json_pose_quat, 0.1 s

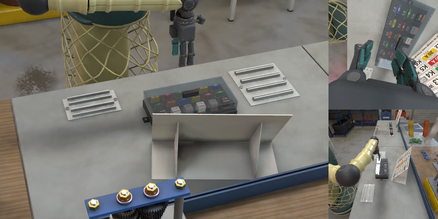R 675 -85 210, 0 0 -100, 96 -27 0, 60. Base. Camera 1934 -1038 1336, -62 43 -66, 56 83 2
{"arm": {"position": [0.675, -0.085, 0.210], "rotation": [0.001, -0.796, -0.605, 0.000], "gripper": 0.060}, "base": [0.000, 0.000, 0.000]}

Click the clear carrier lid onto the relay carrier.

{"done": true}
